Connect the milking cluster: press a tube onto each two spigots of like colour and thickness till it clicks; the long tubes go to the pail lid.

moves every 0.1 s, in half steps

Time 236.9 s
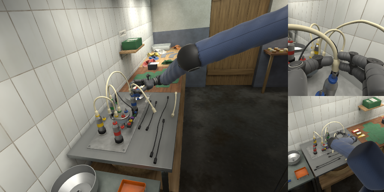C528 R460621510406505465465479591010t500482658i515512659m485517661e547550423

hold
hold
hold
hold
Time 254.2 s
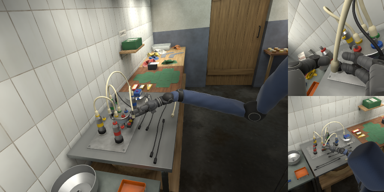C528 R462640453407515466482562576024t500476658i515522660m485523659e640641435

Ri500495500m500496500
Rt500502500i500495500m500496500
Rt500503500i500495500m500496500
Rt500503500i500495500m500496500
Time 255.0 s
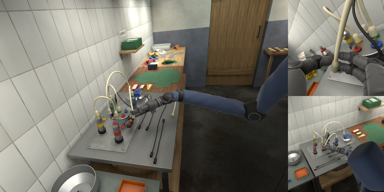C528 R462640453407515466482562576012t500481657i515513659m485517659e640641435

Rt500513493
Rt500509496i500494498m500491497
Rt500506498i500497500m500494498
hold
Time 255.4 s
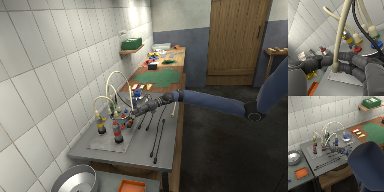C528 R462640453407515466482562576010t500482658i515511658m485517659e640641435

hold
Rm500493498
hold
hold
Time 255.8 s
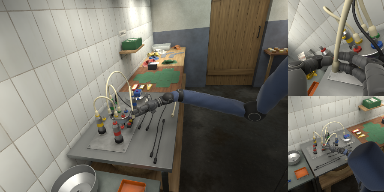C528 R462640453407515466482562576010t500482658i515512659m485517660e640641435

R498476497506502499500
R493456492513502499500
R485438490521504497500t500508496i500495498
R479434491528504496500t500507497i500496499
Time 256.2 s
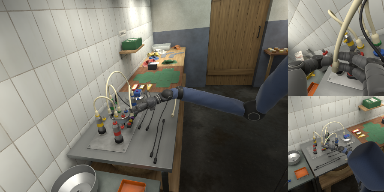C528 R461633452407519469484555582010t500482658i515512659m485517660e639641435

R469428494533506493500i500495498
R462428501535506494500i500496498
R451430512535504494500i500495498
R448442525536504495500i500496498
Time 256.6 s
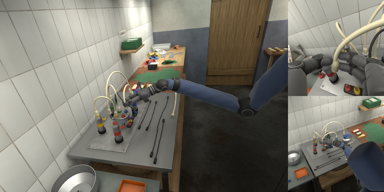C528 R452620453407530478489534593010t500481659i515512659m485516660e630636441

R452470546536502498500i500495498
R465502559533500502500t500509495i500494497m500492496
R485528562527500503500t500510495i500493497m500491496
R502542556521500504500t500511494m500490496
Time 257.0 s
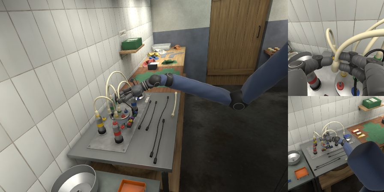C528 R443619465407534486490511599010t500482659i515511659m485516660e625631452

R512548546515500505500t500513493i500492496m500489495
R514544540510500506500t500509495i500494497m500491496
R514540533509500504500t500507497i500497499m500494498
R515532531506500503500
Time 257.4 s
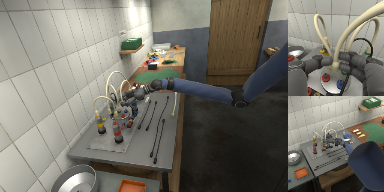C528 R445628473406532488489503599009t500482659i515511659m485516660e630631456

R514522524505500504500
R511516519504500502500i500496498m500493497
R508506509
hold
